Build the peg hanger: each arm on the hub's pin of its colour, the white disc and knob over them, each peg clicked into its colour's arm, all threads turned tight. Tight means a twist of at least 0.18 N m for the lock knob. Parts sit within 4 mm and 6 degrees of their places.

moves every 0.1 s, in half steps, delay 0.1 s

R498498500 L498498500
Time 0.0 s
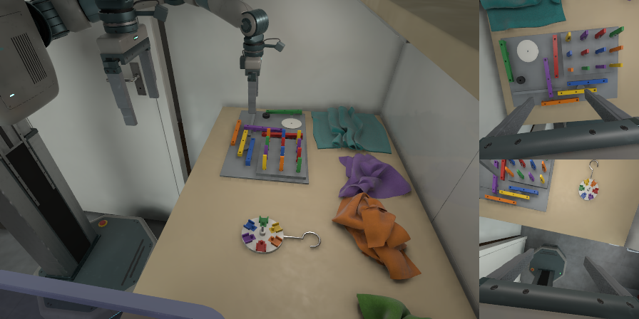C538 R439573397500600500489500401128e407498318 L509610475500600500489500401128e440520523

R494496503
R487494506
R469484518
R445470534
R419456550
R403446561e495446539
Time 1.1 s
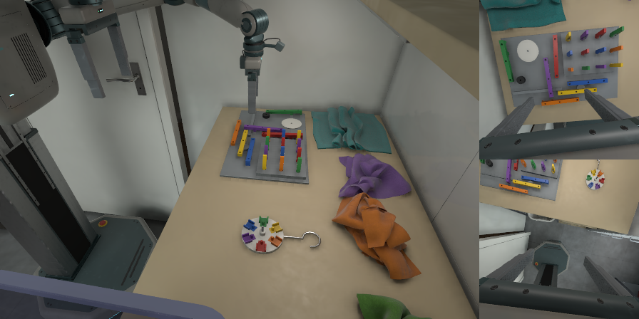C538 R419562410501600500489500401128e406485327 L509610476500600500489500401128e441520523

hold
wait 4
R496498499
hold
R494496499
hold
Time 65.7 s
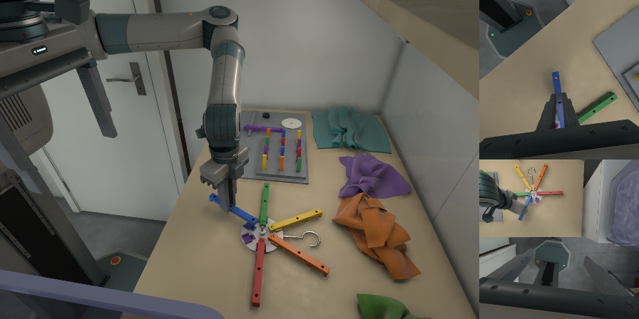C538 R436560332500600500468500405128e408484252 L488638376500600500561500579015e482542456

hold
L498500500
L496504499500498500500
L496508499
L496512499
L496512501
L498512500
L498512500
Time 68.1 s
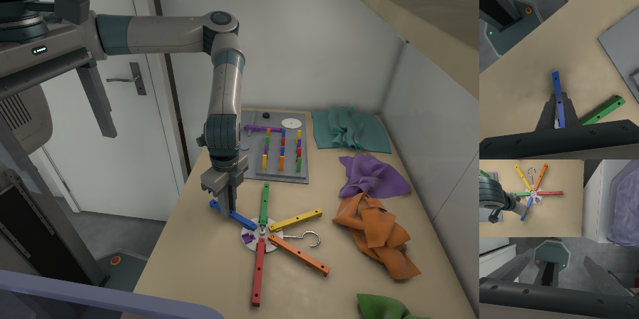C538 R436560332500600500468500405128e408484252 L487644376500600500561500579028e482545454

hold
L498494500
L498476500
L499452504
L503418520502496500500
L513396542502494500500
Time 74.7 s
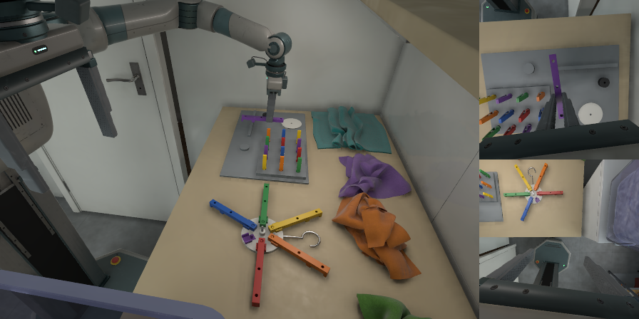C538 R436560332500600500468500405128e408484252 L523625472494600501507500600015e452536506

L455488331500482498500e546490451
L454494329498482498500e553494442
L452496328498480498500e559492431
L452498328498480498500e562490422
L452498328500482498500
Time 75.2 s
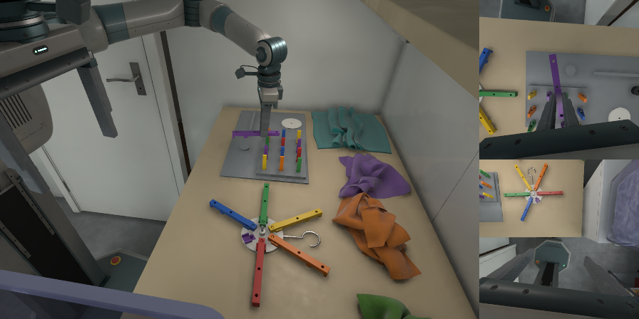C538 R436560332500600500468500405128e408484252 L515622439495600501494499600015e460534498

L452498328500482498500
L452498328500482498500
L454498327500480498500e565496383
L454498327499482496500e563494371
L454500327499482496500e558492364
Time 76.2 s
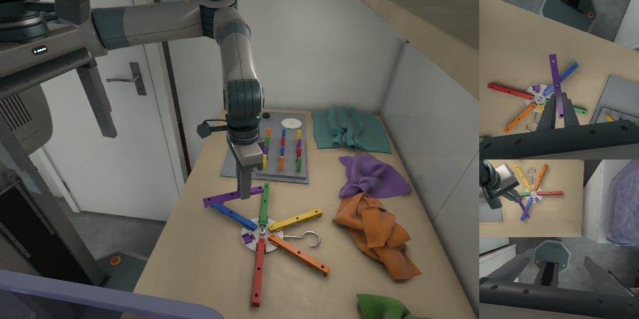C538 R436560332500600500468500405128e408484252 L498625371499600501469499595015e483533450

L471568403497490496500
L481550438498494498500
L488530468498496498500
L494514487
hold
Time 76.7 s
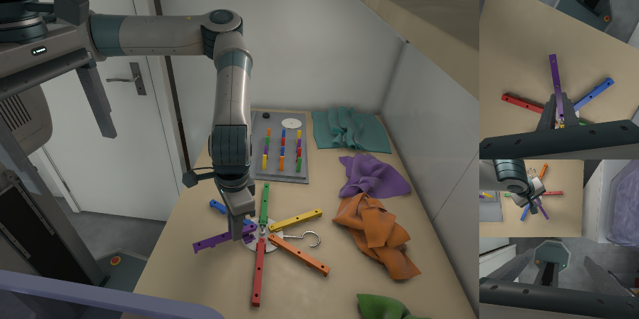C538 R436560332500600500468500405128e408484252 L493638352500600500462499593015e486541431

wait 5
L498498502
hold
hold
hold
hold
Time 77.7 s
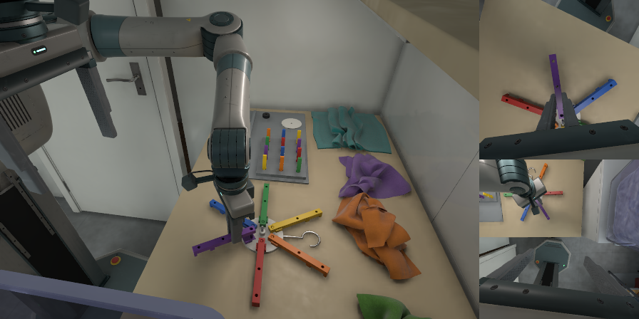C538 R436560332500600500468500405128e408484252 L493638352500600500462500593015e486541431

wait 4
L500500500
L500504500
L500510500
L500512500
L500512500
L498512500
L498512500
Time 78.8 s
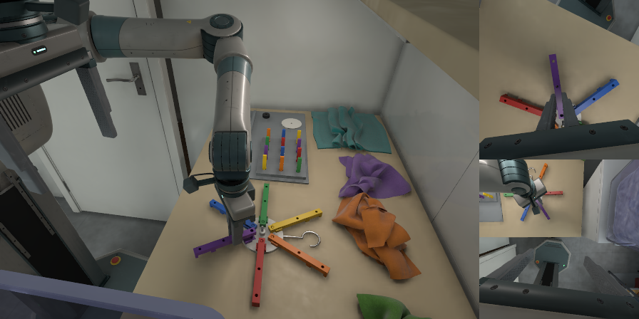C538 R436560332500600500468500405128e408484252 L493640352500600500462500593015e486543431

L496512501
L498512500
L498512500
L498512500
L498512500
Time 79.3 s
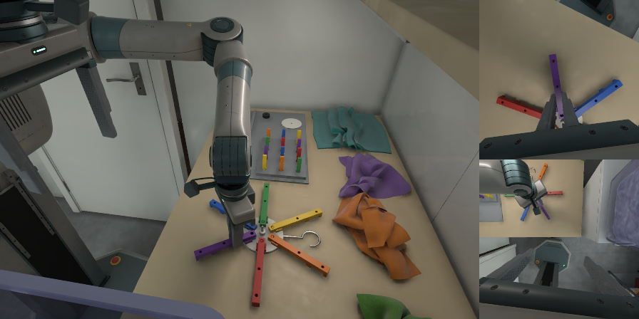C538 R436560332500600500468500405128e408484252 L493643352500600500462500593015e486545430

L498510500
L498498500
hold
hold
hold
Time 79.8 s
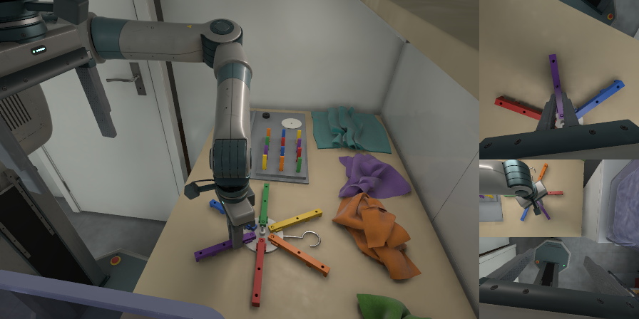C538 R436560332500600500468500405128e408484252 L493644351500600500462500593015e486545430

hold
hold
L498498500500500500513
hold
hold
L498484502
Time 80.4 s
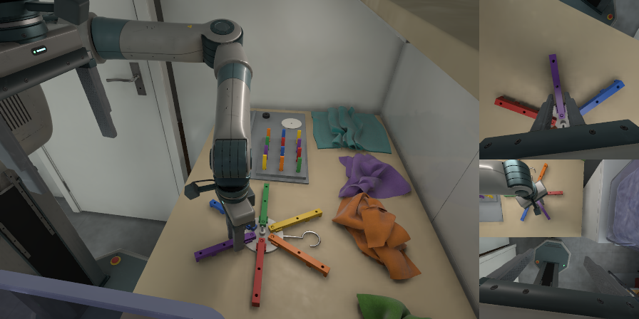C538 R436560332500600500468500405128e408484252 L493644351500600500462500593028e486545430

L498462502
L505428515500498498500
L510398537500496498500
L525392575500494500500e493434580
L539406611500492500540e486440608
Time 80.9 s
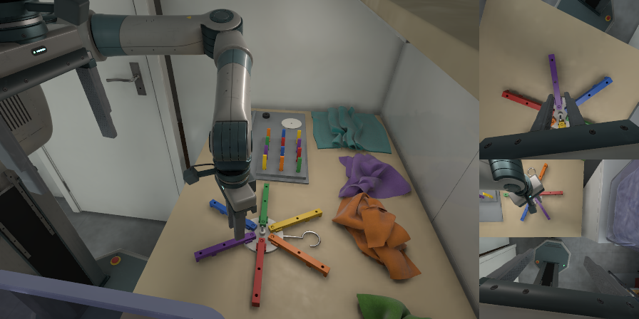C538 R436560331500600500468500405128e408484252 L495631356501600500461500592028e485537437

L551436641500490500540
L558466659500488500540
L561484668500488502532
L562494670502488502500e458500631
L562496670502488500500e455500617
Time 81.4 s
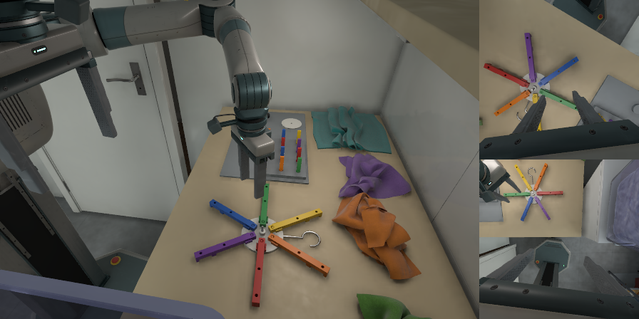C538 R436560332500600500468500405128e408484252 L505623383500600499455501589070e481533459

L562498670502488500500e452500610
L561498668502488500500e449508604
L562498670500488500500e451508592
L562498670500486500500e449508584
L562498670502486498500e452508573
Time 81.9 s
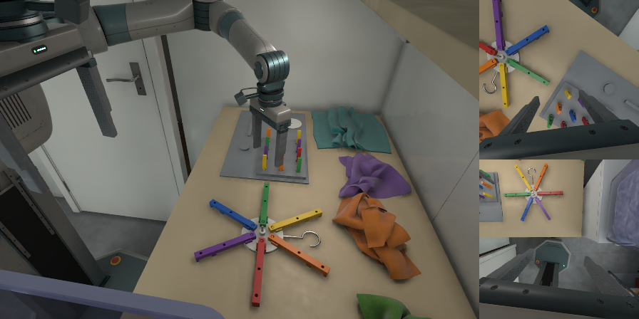C538 R436560332500600500468500405128e409483252 L518623417500600500447500585100e471533482

L564496670502486498500e456508562
L563494668502488498500e462508551
L561496668502488500500e472510537
L561498668502488500500e480510526
L562498670502488500500e485510517
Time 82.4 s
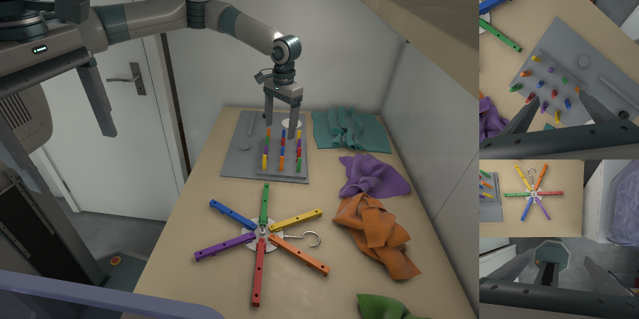C538 R436560332500600500468500405128e408484252 L531623451500600500440500580100e462535496

L564498670502488498500
L561512666502488498500
L557530657502488498500
L550548636502490498500
L539556609502492498500
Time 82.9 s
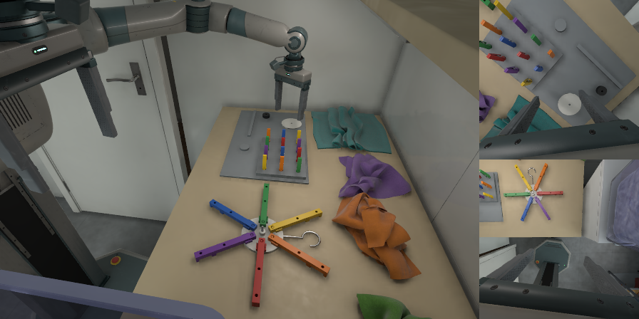C538 R436560332500600500468500405128e408484252 L544626484500600499433500575100e461538497

L527552576
L516536544502496498500
L508520521
hold
hold
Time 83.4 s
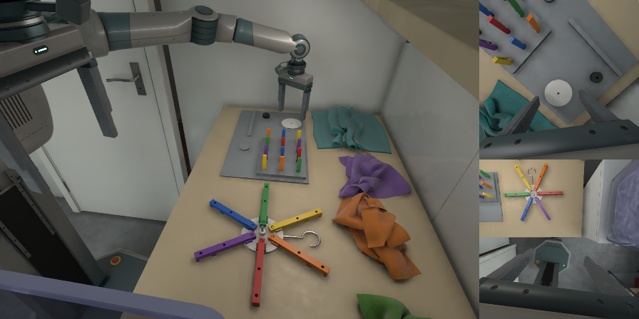C538 R436560332500600500468500405128e408484252 L549634497500600499431501572100e465546491

hold
hold
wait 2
L495496495
hold
L495494495
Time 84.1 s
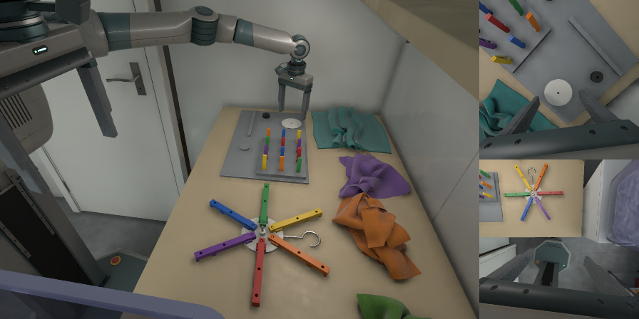C538 R436560332500600500468500405128e408484252 L549635497501600500431501572100e465546491

hold
hold
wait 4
L498516498
L500534498500502502500
L502546498
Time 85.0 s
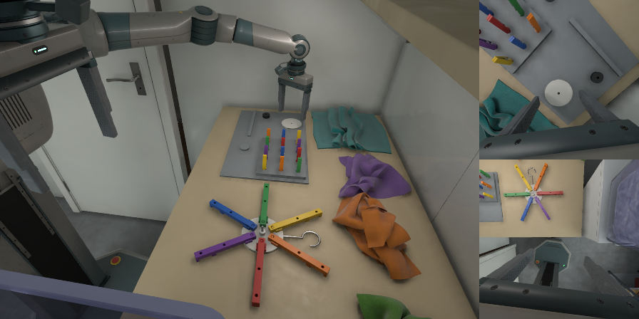C538 R436560332500600500468500405128e408484252 L549635497501600500431501572100e465546491

L502544498e523532459
L498536500502500500500e514522473
L496524499
L494514499
L496508499
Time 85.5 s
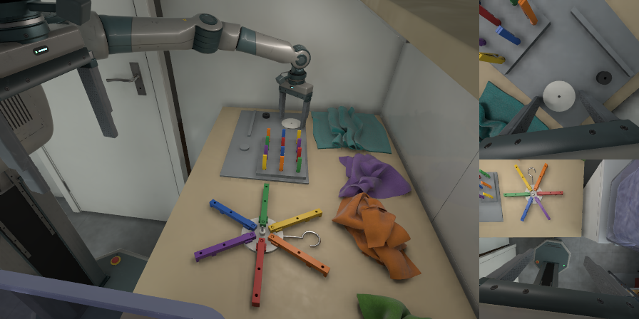C538 R436560332500600500468500405128e408484252 L550643497500600500431500573100e468551486

hold
hold
hold
L495496497500500500460
L496496499500500500460
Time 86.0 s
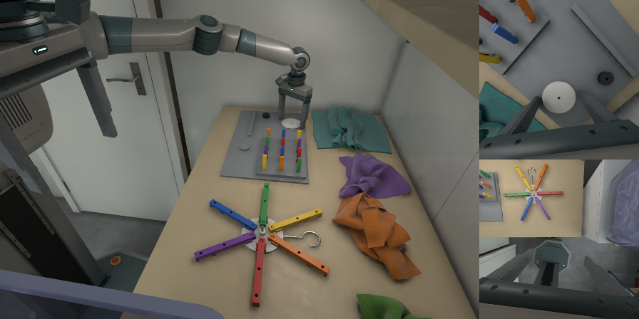C538 R436560332500600500468500405128e408484252 L550645497500600500431500573100e468552486

L496496499500500500460
L496496499500500500490
L495496497500500500490
L495496497500500500490
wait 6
L496494501
hold
hold
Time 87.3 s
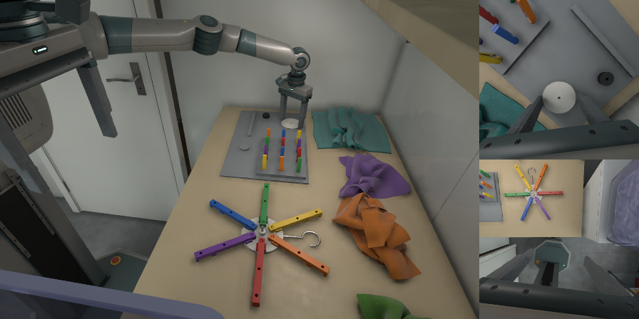C538 R436560332500600500468500405128e408484252 L550645497500600500431500573083e468552485

L496496499
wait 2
L495474497
L492448491
L489410473
L481388446
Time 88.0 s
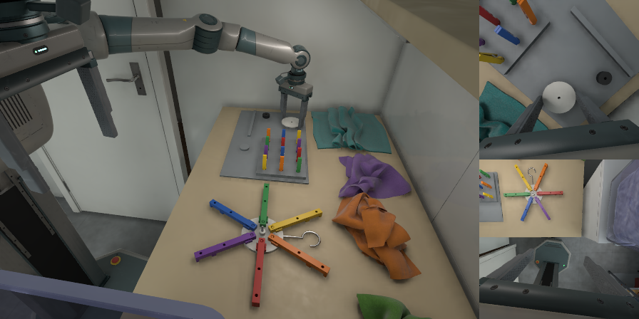C538 R436560332500600500468500405128e408484252 L550642497500600500431500573083e468550487

L470392406e476428539
Re504500501 L460412371e480438528
L451446344e490456512
L447472333e505476495
L446488325e513482482
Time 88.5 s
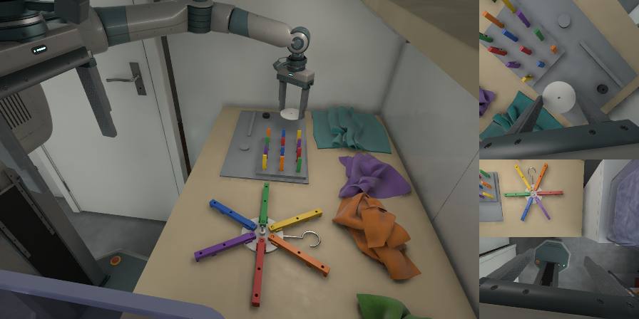C538 R436560332500600500468500405128e408484252 L544624478501600501431500573083e462537495

L445494323
L445498321
L445498323
L447498322e542490436
L447498322
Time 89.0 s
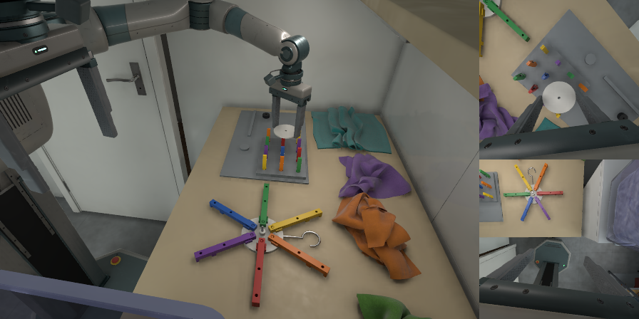C538 R436560332500600500468500405128e408484252 L534623444500600501431500573083e466535490

L445498323
L446498325
L446500325e551494396
L446500325
L445500323
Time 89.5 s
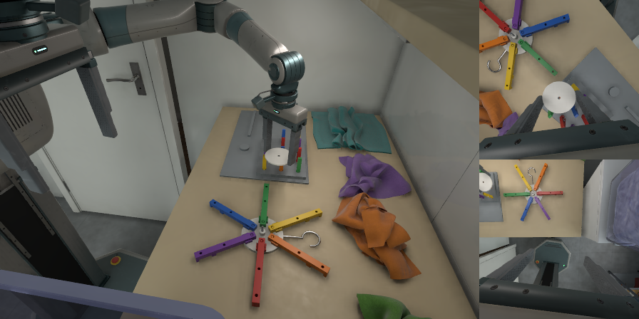C538 R436560332500600500468500405128e408484252 L524623409500600501431500573083e475533474

L448506324
L448524328e539518363
L450544338e533526360
L456558359
L464560386
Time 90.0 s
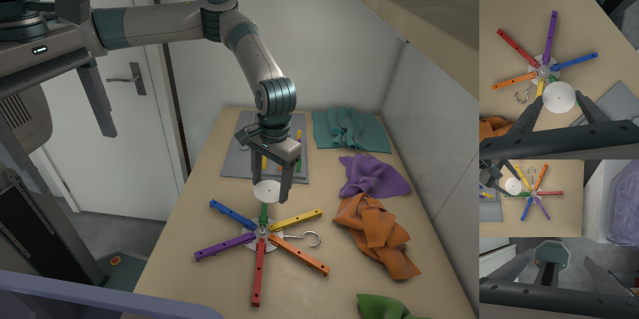C538 R436560332500600500468500405128e408483252 L515626374500600501431499573083e484534449

L475548423
L484530454
hold
L495504493
L498500498
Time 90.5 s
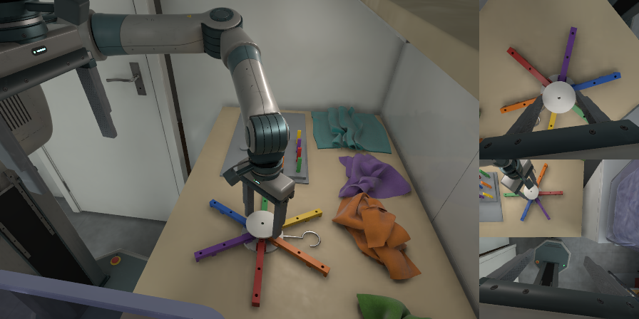C538 R436560332500600500468500405128e408484252 L510636358500600500431500573083e486540435

hold
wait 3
L498500502
hold
hold
L500498502
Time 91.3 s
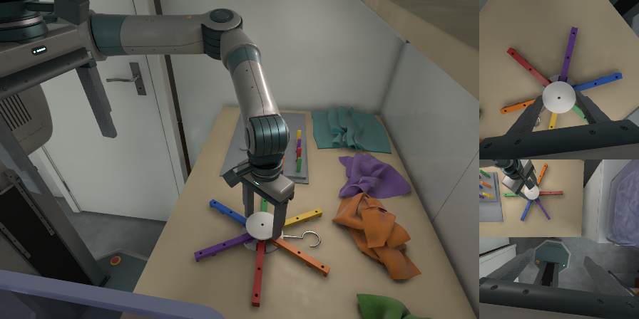C538 R436560332500600500468500405128e408484252 L510636358500600500431500573083e486540435

hold
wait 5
L496500501
L496504501
L496508501
L496510501
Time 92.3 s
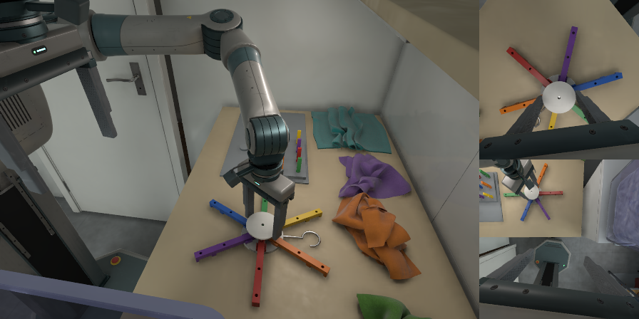C538 R436560332500600500468500405128e408484252 L510637358500600500431500573083e486541435

L498512500500500498500
L498512500
L498510500
L498510500
L498510500
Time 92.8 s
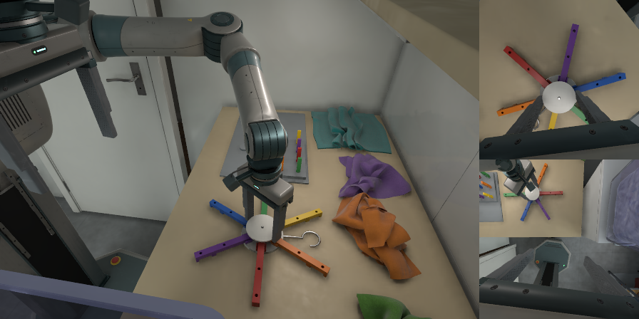C538 R436560332500600500468500405128e408484252 L510639359500600500431500573083e485542435

L498510500
L498510500
L498512500
hold
L498506500
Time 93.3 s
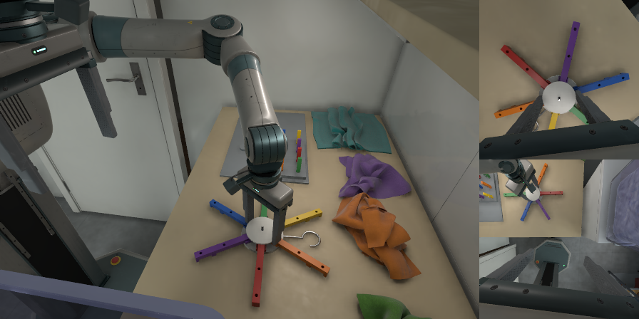C538 R436560332500600500468500405128e408484252 L510642358500600500431500573083e485544435

hold
hold
L498498500
hold
hold
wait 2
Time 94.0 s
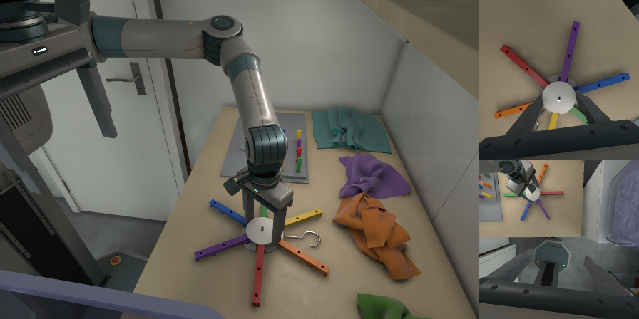C538 R436560332500600500468500405128e408484252 L510642358500600500431500573083e485544434

hold
hold
hold
L498498500500500500513
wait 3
L498494500
L496478501
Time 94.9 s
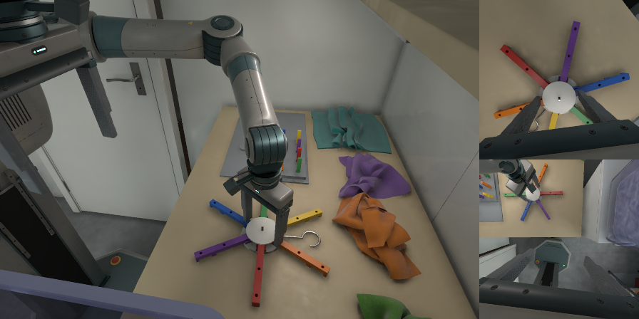C538 R436560332500600500468500405128e408484252 L510642358500600500431500573096e485544435

L497454507500498500500
L500422526500492500500
L503402552500484500500
L506408594500472500500e487444591
L508432630500462500460e479458615
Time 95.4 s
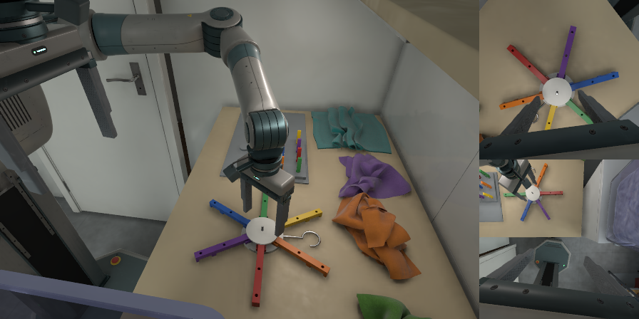C538 R436560331500600500468500405128e408484252 L510632362500600500429500570096e485539439

L511462658500454500460e468472635
L511484671500450502470e459488641
L512492675500448502500e453496638
L512496677500448502500e446500633
L512498677502448500500e440502626
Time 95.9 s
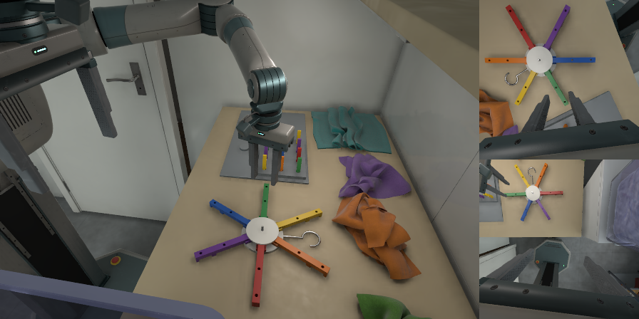C538 R436560332500600500468500405128e408484252 L513624391500600500411501546049e479532466

L512498677502448500500e435508621
L512498677502448500500e430506613
L512498677500448500500e430508603
L512498677500448500500e425508598
L512496675500448500500e428510587
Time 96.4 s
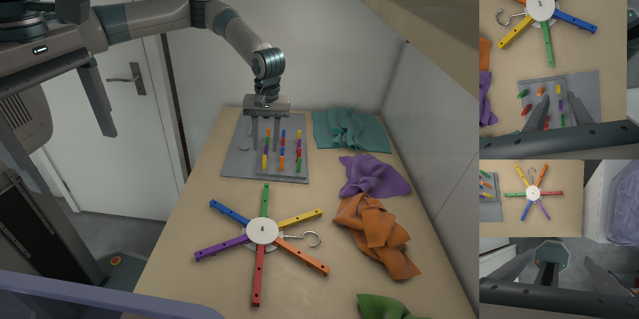C538 R436560332500600500468500405128e408484252 L516624427500600500401500512049e465533491

L512498677502448500500e430510577
L512498677502448500500e433510568
L512498677502448500500
L512498677502448500500
L512498677502448500500
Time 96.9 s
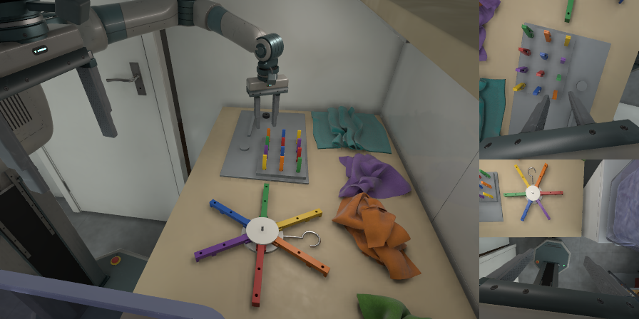C538 R436560332500600500468500405128e408484252 L520624465500600500404500472049e448536510

L512502675502448500500
L511518671500450500500e473512521
L511536660500452500500e486512511
L509548636502460500500e500512500
L506550608502468500500
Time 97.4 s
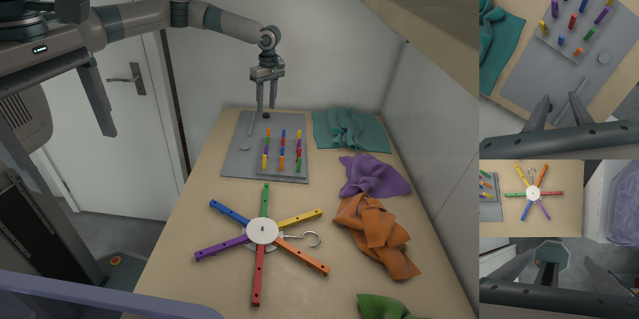C538 R436560332500600500468500405128e408484252 L522627499500600499419499441049e441538515

L504538570504478499500
L501524540
L501510518502494498500
hold
hold
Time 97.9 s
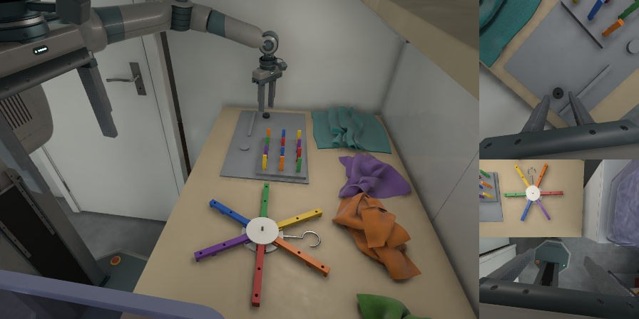C538 R436560332500600500468500405128e408484252 L524634512500600500427500431049e442540515

hold
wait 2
L495496497
L495496495
hold
L497496496
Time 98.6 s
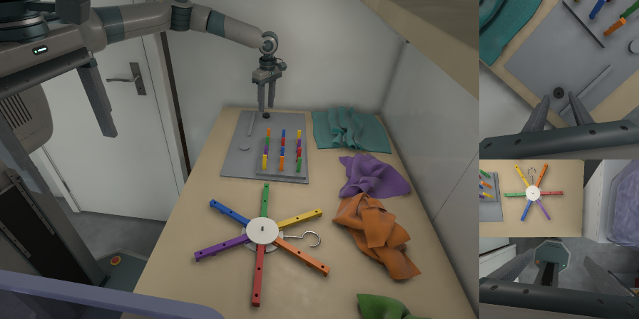C538 R436560332500600500468500405128e408484252 L523634512500600500427500431049e442540515

hold
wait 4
L500510500
L502526500
L502538500
L502540498
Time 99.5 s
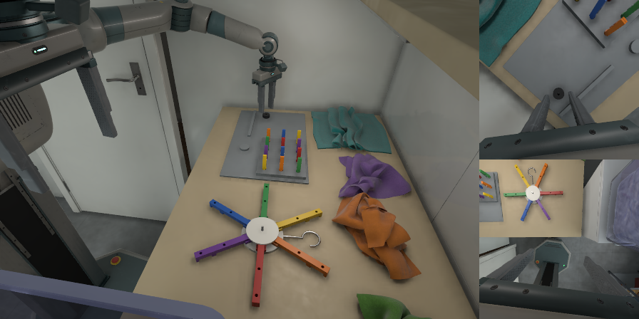C538 R436560332500600500468500405128e408484252 L524636512500600500428500431049e443541514

L498534498
L498524498
L496514499
L498506498
L498502498
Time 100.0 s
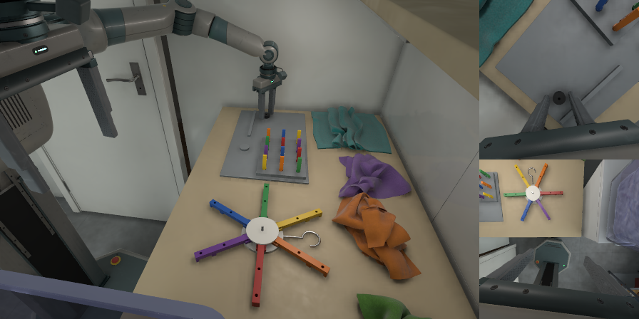C538 R436560332500600500468500405128e408484252 L524643511500600500428500431049e445543513

hold
hold
L498498498500500500460
L498496498500500500460
L498496498500500500466
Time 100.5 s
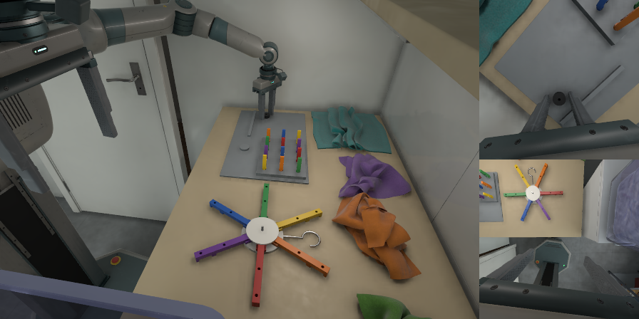C538 R436560332500600500468500405128e408484252 L524644511500600500427500431030e445543512

hold
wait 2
L496476499
L497450492
L494414475500494500500
L491392449500486500500
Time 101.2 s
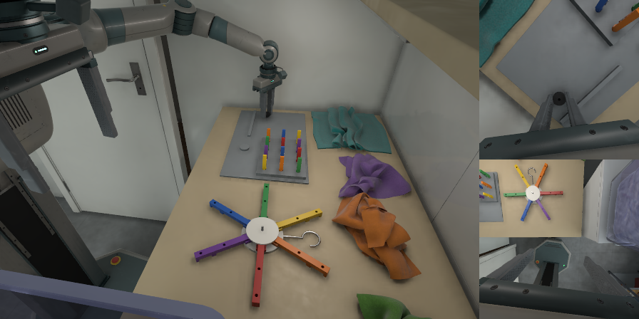C538 R436560332500600500468500405128e408484252 L524641511500600500428500431030e444542513

L487392411500474500500e489466506
L484410373500464500500e502470498
L482442347500456500500e522474484
L481470331500450502500
L480486325498448502500
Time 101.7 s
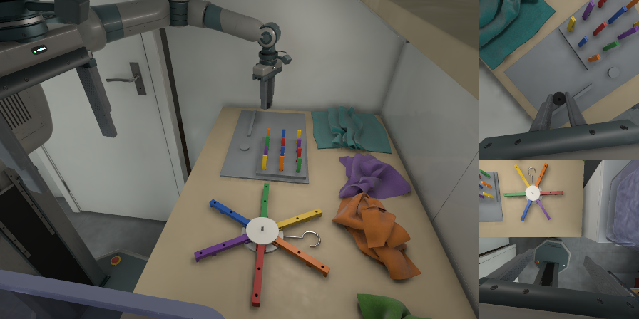C538 R436560332500600500468500405128e408484252 L522623493501600500441501419030e441537515

L479494321498448500500
L479498321498448500500e560488447
L479498321498448500500e566486438
L479498321498448500500e576484424
L479498321498448500500
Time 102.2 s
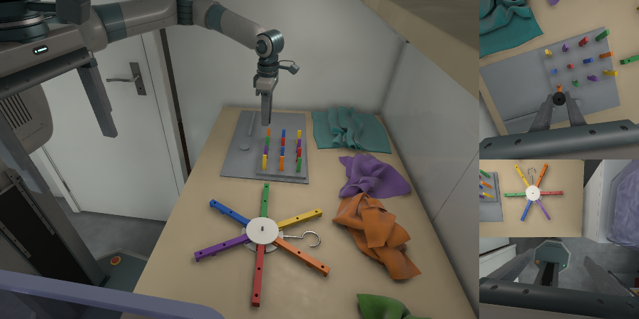C538 R436560332500600500468500405128e408484252 L519622455500600501476501403030e454533504

L479498321498448500500
L479498321498448500500
L477498321500448500500e577490391
L479498321500448500500e576488377
L479498321500448500500e571490372
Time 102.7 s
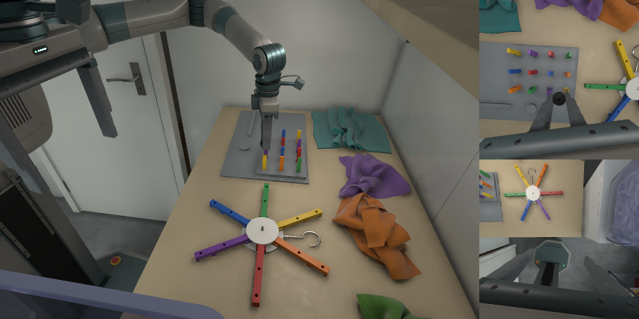C538 R436560332500600500468500405128e408483252 L516622423500600500508500400030e467532489

L479498321498446500500e566494365
L480498323498446498500
L480506323498448498500
L481526329500450498500
L480548337500452500500e538530345
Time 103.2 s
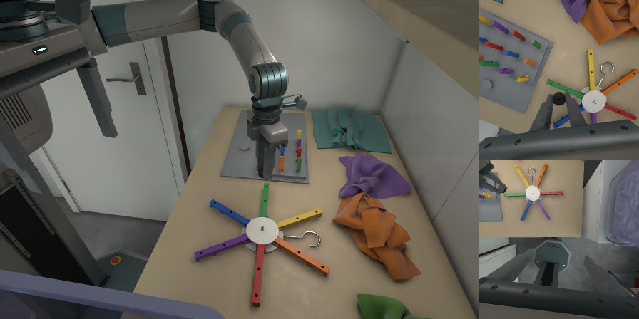C538 R436560332500600500468500405128e408484252 L513622388500600500543500410030e480530462

L482560359500458500500
L485560387498468498500
L489546425498478498500
L493528457
L497512480
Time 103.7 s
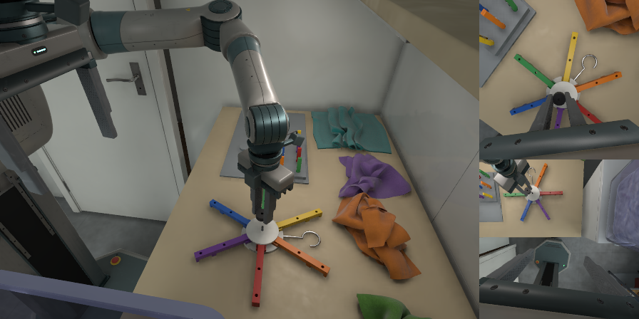C538 R436560331500600500468500405128e408484252 L510633361500600501566501425030e485537437

L499504492
hold
hold
hold
hold
